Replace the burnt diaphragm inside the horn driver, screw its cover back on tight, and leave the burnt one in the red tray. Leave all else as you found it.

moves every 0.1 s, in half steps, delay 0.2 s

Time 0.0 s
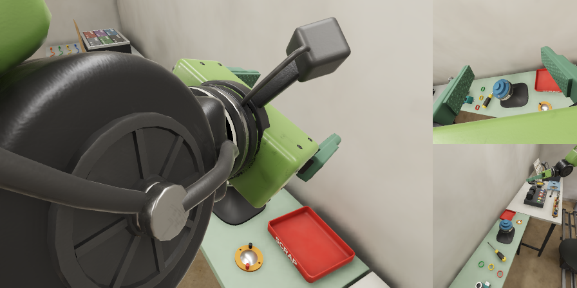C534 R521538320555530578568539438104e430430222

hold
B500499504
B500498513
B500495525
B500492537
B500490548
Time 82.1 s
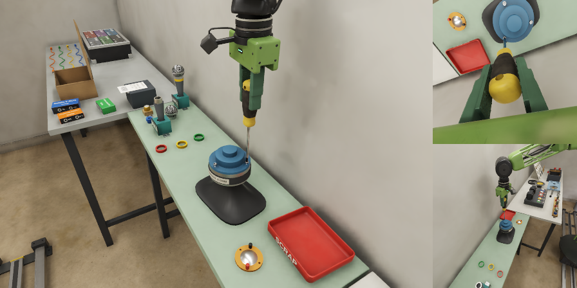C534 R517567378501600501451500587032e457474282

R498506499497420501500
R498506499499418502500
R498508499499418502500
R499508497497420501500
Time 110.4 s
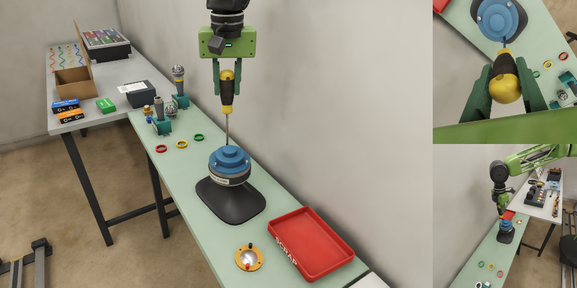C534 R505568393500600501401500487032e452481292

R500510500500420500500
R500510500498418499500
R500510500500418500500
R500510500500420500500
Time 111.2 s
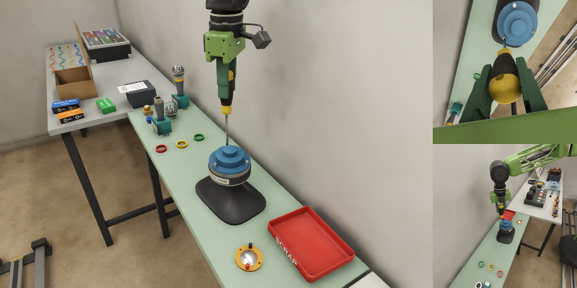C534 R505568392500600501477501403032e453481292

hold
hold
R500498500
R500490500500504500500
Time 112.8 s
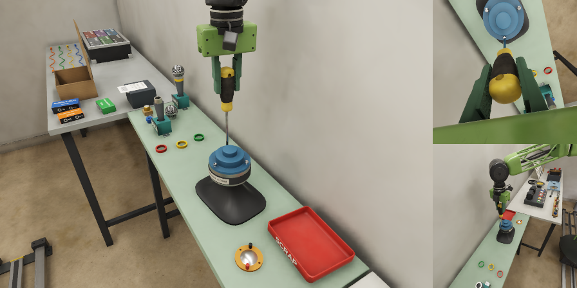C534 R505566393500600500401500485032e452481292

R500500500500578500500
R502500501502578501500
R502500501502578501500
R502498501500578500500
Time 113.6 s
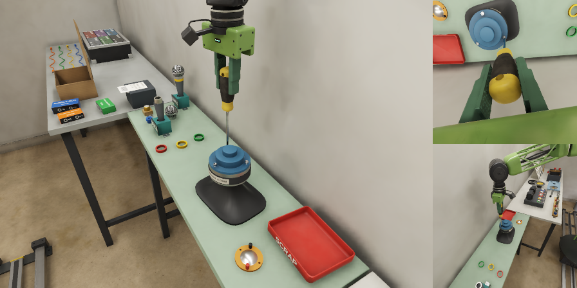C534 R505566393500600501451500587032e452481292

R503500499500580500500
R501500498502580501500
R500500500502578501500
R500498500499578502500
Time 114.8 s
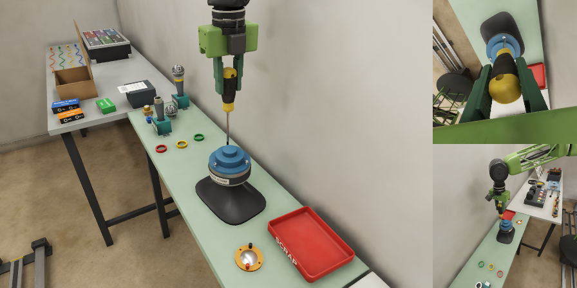C534 R506566392500600501596500527032e453481292

R500516500
R500514500500476500500
R500508500500442500500
R502508501498424499500
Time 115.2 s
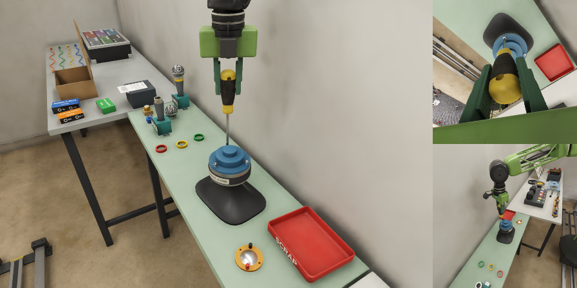C534 R506568392500600501600500500032e453481292

R501508503498420499500
R501508503498420499500
R500508500500420500500
R500508500500418500500
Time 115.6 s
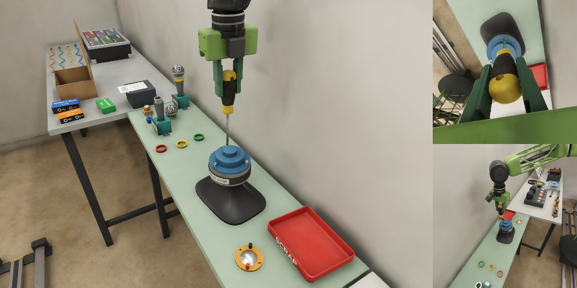C534 R506568393500600501585500552032e453482292

R500508500500418500500
R501508503498420499500
R499508502498420499500
R499508502498420499500
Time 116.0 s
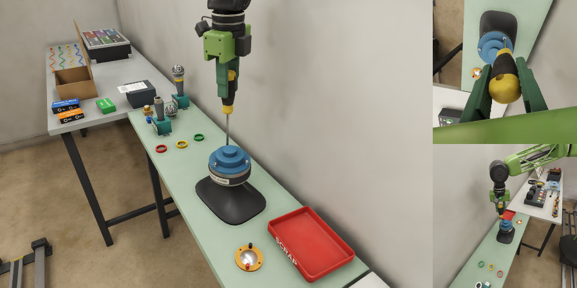C534 R506568393500600501540499592032e453482292

R500508500500420500500
R500508500500418500500
R500508500500418500500
R500508500500420500500
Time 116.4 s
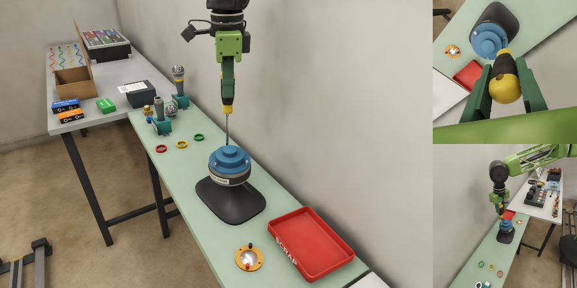C534 R506568393500600501481499598032e453482292

R500508500500420500500
R500508500500418500500
R499508502498418499500
R499508502498420499500
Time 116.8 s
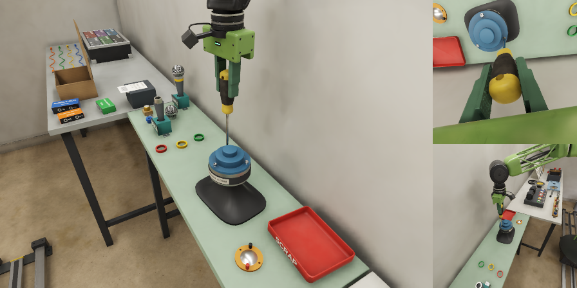C534 R505568393500600501429499570032e453481292

R500508500500420500500
R501508498500420500500
R500508500500420500500
R500508500500418500500
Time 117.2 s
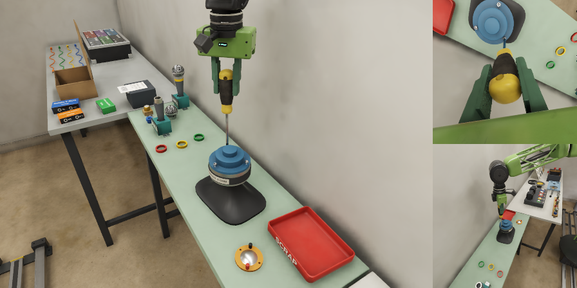C534 R505568393500600500401500517032e453481292

R500508500500418500500
R500508500500420500500
R500508500500420500500
R500508500500420500500
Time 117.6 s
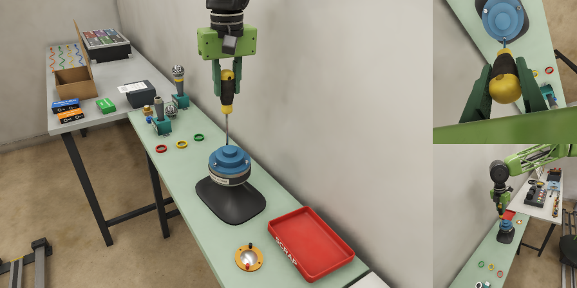C534 R505568392500600501409500458032e452481292

R500508500500418500500
R500508500500418500500
R500508500500420500500
R502508501500420500500
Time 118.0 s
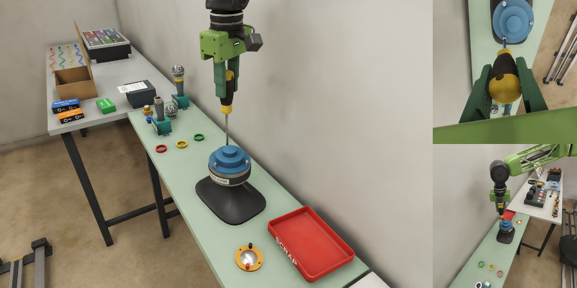C534 R505568392500600501449501414032e452481292

R502508501500440500500
R500510500500472500500
hold
hold
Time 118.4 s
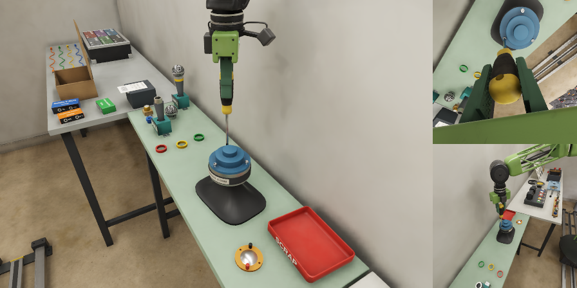C534 R505568392500600501495501400032e452481292

R502508501
R500498500
R500490500500504500500
R500488500500532500500
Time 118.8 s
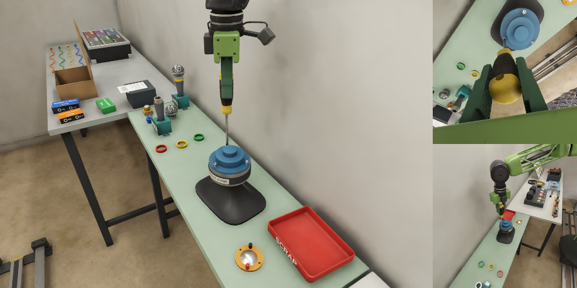C534 R505568392500600501496501400032e452481292

R500494500500564500500
R499500502499576502500
R499498502500578500500
R500500500500578500500
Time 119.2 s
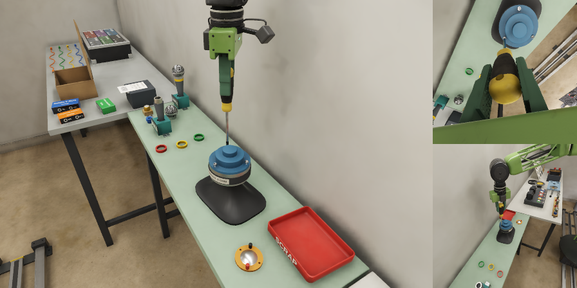C534 R505566392500600501464501407032e452481292

R498500499500578500500
R500500500500578500500
R499498502500578500500
R501498503502580501500
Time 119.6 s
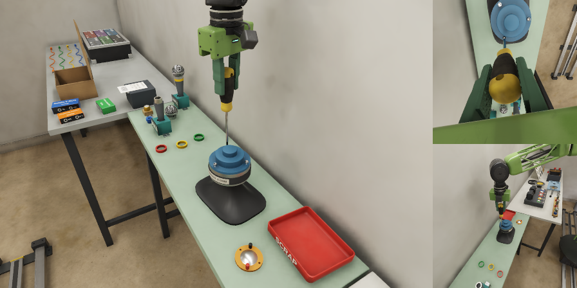C534 R505566392500600500418501443032e452481292

R501500503502580501500
R500500500499578502500
R500500500499578502500
R500500500500578500500
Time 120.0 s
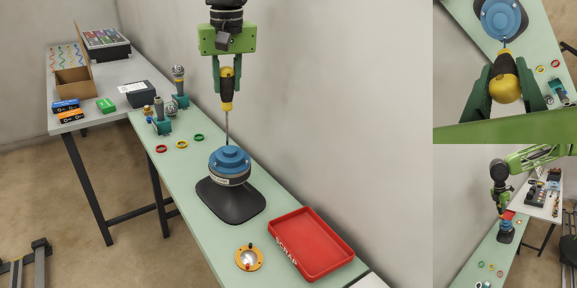C534 R505566393500600501400500500032e452481292

R500500500500578500500
R500500500500578500500
R502500501500578500500
R502498501500578500500
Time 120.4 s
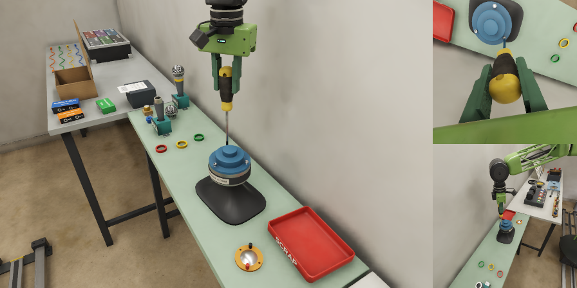C534 R505566393500600501418500557032e452481292

R502500501500578500500
R500502500500580500500
R500500500500580500500
R502500501502578501500
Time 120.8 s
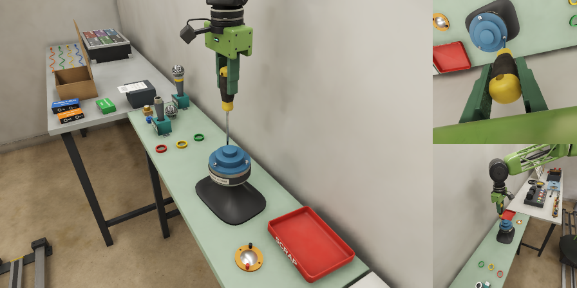C534 R506566393500600500464500593032e452481292

R503500499502578501500
R501498498500578500500
R500498500500578500500
R500500500500578500500
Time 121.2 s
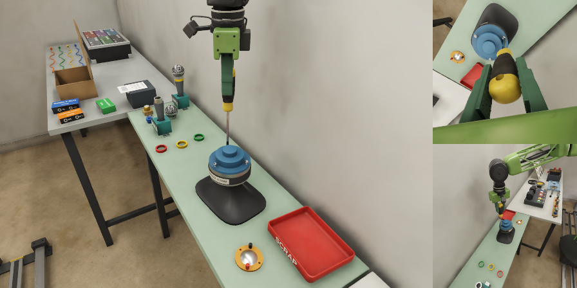C534 R506566393500600501524499597032e453481292

R501500498500578500500
R501500498499578502500
R501500498500580500500
R500500500500580500500
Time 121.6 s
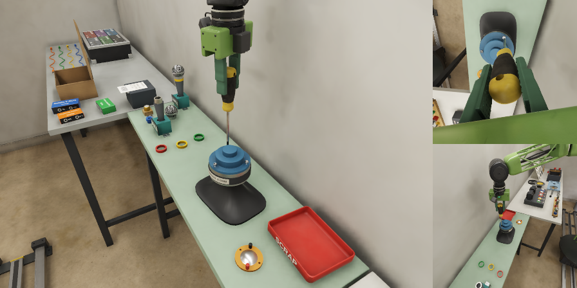C534 R506566393500600500575499566032e453481292

R498498499500578500500
R501500498500576500500
R500508500500552500500
R500516500500518500500
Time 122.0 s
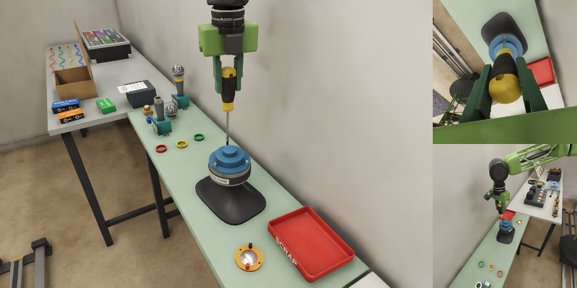C534 R506566393500600500599500512032e453481292

R500516500500476500500
R500508500500440500500
R501508503500424500500
R501508503498420499500
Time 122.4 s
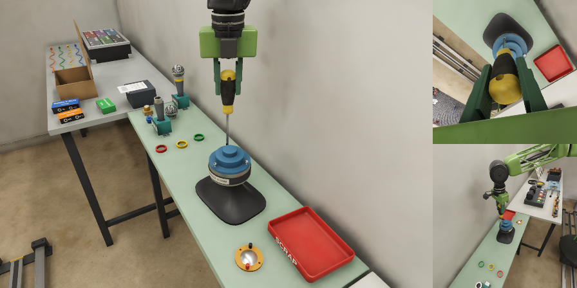C534 R506568392500600501599500511032e453481292

R499508502500418500500
R500508500500418500500
R500508500500420500500
R501508503498420499500
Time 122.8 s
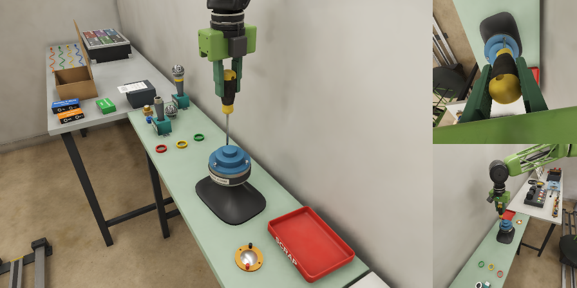C534 R506568393500600501576499565032e453481292

R499508502498420499500
R500508500500420500500
R500508500500418500500
R499508502498418499500
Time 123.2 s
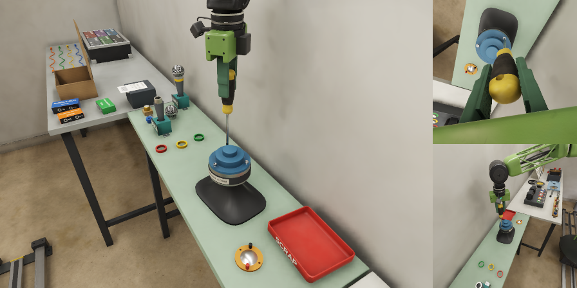C534 R506568393500600501526499597032e453481292

R499508502498420499500
R500508500500420500500
R500508500500420500500
R500508500500420500500
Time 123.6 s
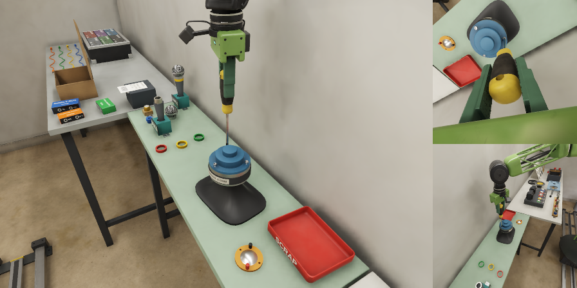C534 R505568393500600501467500594032e453481292

R500508500498418499500
R500508500500418500500
R500508500500420500500
R500508500498420499500
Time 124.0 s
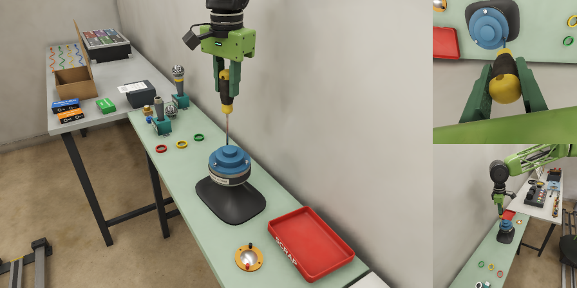C534 R505568393500600501419500558032e452481292

R500508500498420499500
R500508500500418500500
R501508498500418500500
R500508500500420500500
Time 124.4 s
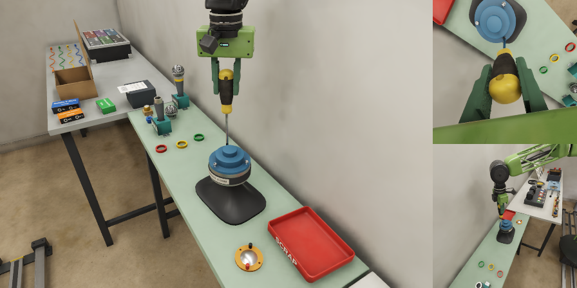C534 R505568393500600501400500502032e452481292

R500508500498420499500
R500508500498420499500
R501508498500420500500
R503508499500418500500
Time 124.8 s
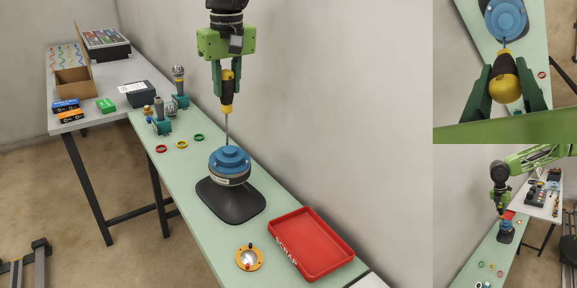C534 R505568392500600501416501445032e452481292

R502508501500418500500
R502508501498420499500
R500508500498420499500
R500508500500440500500
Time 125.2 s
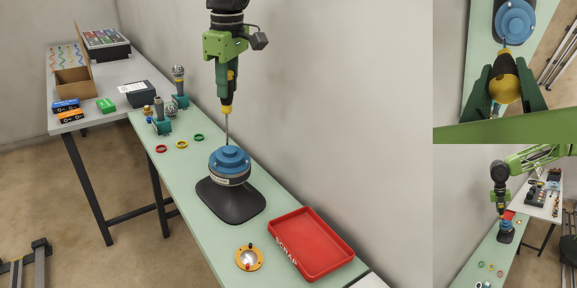C534 R505568392500600501463501407032e452481292

R500508500500472500500
hold
hold
R502498501
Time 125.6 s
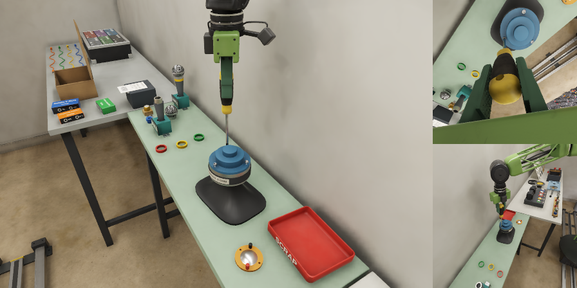C534 R505568392500600501496501400032e452481292

R500490500500504500500
R500488500500532500500
R500492500500562500500
R499500502500576500500
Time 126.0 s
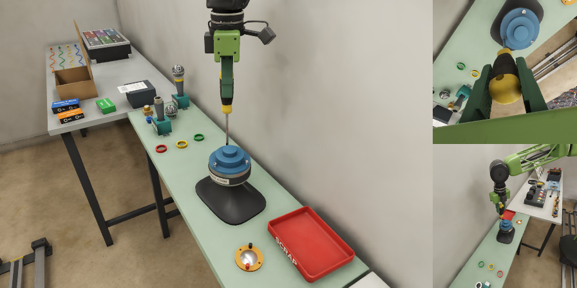C534 R505566392500600501491501400032e452480291

R497500501500578500500
R500498500500578500500
R502500501499580502500
R499500502502580501500
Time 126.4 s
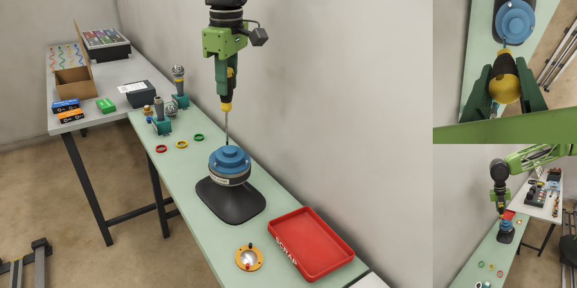C534 R505566392501600500438501421032e452480292

R499500502500578500500
R500498500500578500500
R501502503500578500500
R498498499500578500500
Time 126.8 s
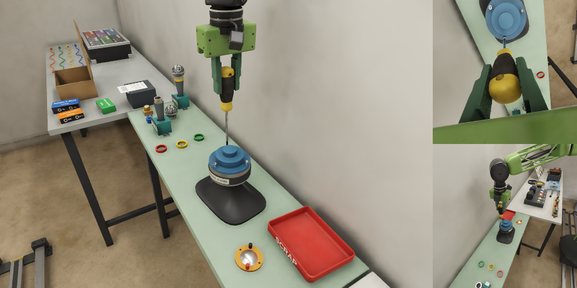C534 R505566393500600500404500470032e452481292

R500500500500578500500
R502500501502578501500
R501500503502578501500
R500500500499578502500
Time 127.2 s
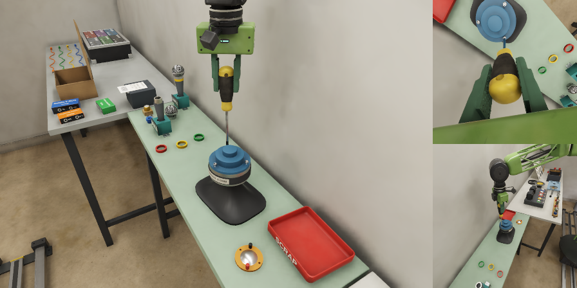C534 R505566393500600500405500530032e452481292

R500500500499580502500
R502500501500580500500
R502498501500578500500
R500500500500578500500
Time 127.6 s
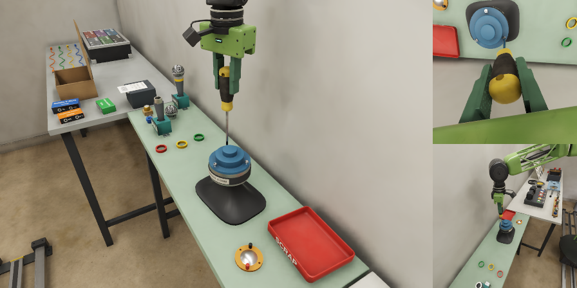C534 R505566393500600500439500579032e452481292

R501500498500578500500
R500498500500578500500
R502500501500578500500
R502500501500578500500
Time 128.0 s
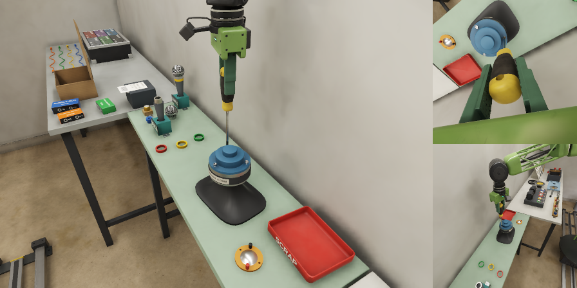C534 R506566393500600500494500600032e453481292

R501500498500578500500
R501500498500578500500
R501500498500580500500
R501500498502580501500
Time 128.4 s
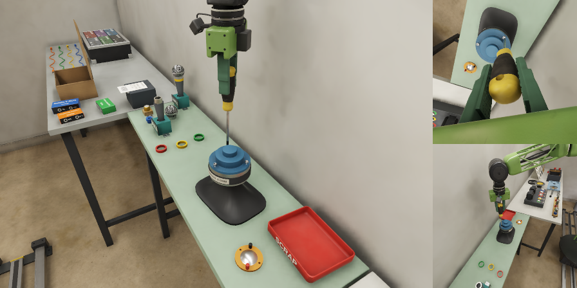C534 R506566393500600500551500586032e453481292

R501500498502578501500
R501498498500578500500
R500500500500578500500
R498500499500576500500
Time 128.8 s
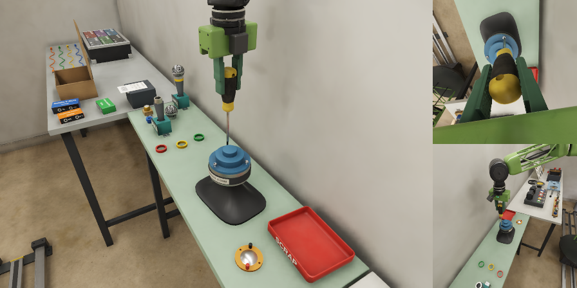C534 R506566392500600501591500541032e453481292

R500506500500552500500
R500516500500518500500
R500516500500476500500
R500508500500440500500
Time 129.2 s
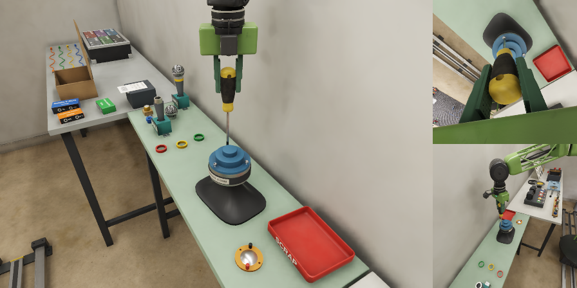C534 R506567392500600501600500497032e453481292

R501508503498424499500
R501508503498420499500
R499508502500420500500
R500508500500420500500
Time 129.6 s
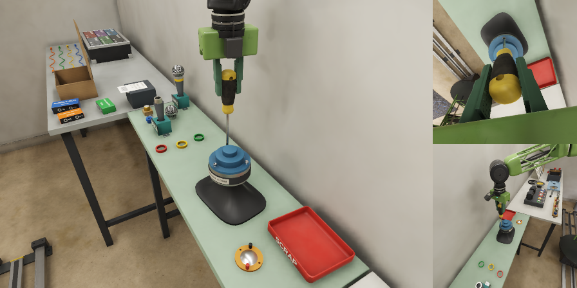C534 R506568393500600501592499539032e453481292

R499508502498418499500
R501508503498418499500
R500508500500420500500
R500508500500420500500
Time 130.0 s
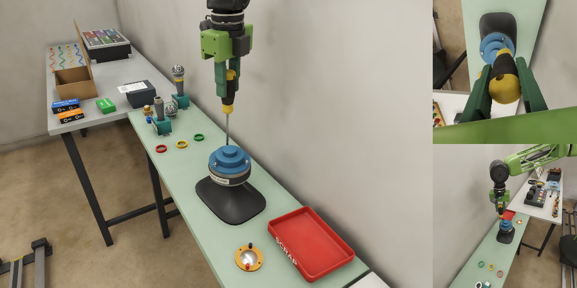C534 R506568393501600501553499585032e453482292

R499508502498420499500
R499508502498420499500
R500508500500418500500
R500508500500418500500
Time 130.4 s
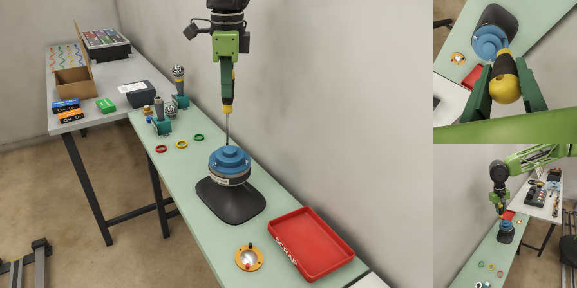C534 R505568393500600501496499600032e452481292

R500508500498420499500
R500508500498420499500
R500508500500418500500
R500508500500418500500
